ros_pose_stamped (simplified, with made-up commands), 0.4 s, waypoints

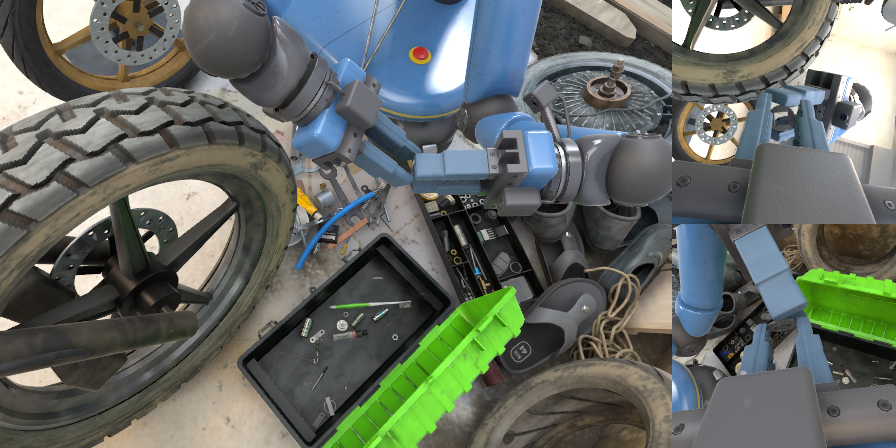R 454 388 539, -45 68 -58, 86 50 -8, 24. L 446 415 544, 73 -67 -13, 13 -5 99, 24. Camera 689 510 949, -29 -26 -92, -75 66 6
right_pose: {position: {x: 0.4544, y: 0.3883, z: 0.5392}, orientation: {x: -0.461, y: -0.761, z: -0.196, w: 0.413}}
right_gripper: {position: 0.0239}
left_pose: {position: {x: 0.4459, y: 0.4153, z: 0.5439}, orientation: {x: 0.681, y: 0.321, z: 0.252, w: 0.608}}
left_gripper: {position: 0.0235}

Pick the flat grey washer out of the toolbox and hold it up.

right_pose: {position: {x: 0.4555, y: 0.3883, z: 0.5393}, orientation: {x: -0.462, y: -0.760, z: -0.197, w: 0.413}}
right_gripper: {position: 0.0004}
left_pose: {position: {x: 0.4450, y: 0.4147, z: 0.5445}, orientation: {x: 0.682, y: 0.318, z: 0.249, w: 0.609}}
left_gripper: {position: 0.0375}
